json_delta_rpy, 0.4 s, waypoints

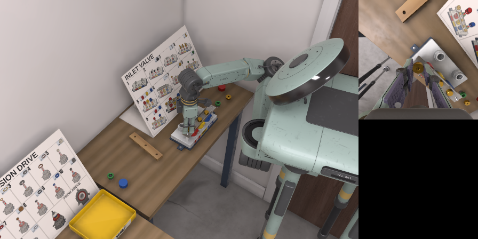R 517 -102 877, 1 0 -100, 50 -87 0, 22. Base. Camera 175 967 2178, 22 -63 -75, -94 -35 2

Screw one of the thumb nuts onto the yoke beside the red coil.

{"arm": {"position": {"x": -0.1, "y": -0.9, "z": -6.8}, "rotation": {"roll": 0.0, "pitch": 0.1, "yaw": 0.0}, "grip": 0.09}, "base": {"forward": -0.1, "left": -0.2, "turn_left": 0.0}}
